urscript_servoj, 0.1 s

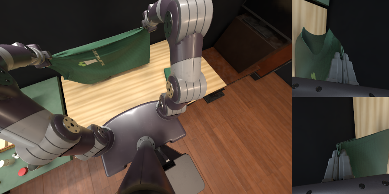R joints 13 1 32 89 1 11 -104, 579 -306 414, 71 -16 -68, -70 -6 -71, 4. L joints 13 9 17 100 3 7 -106, 578 302 413, 72 15 -68, 70 -7 72, 5. Torso joints 786. Base. Camera -8 -23 835, 32 -15 -94, -42 -91 0
servoj([0.2239, 0.0214, 0.5608, 1.5458, 0.0188, 0.1943, -1.8086]) # right
rq_move(243) # right
servoj([0.2192, 0.1505, 0.3002, 1.7374, 0.0505, 0.1308, -1.8431]) # left
rq_move(243) # left
set_torso([0.786])
set_base([0.000, 0.000, 0.0000])

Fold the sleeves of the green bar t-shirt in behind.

servoj([0.2352, -0.0020, 0.5781, 1.5924, 0.0391, 0.2087, -1.8407]) # right
rq_move(252) # right
servoj([0.2244, 0.1353, 0.3132, 1.7785, -0.0134, 0.1519, -1.7833]) # left
rq_move(250) # left
set_base([0.000, 0.000, -0.0002])
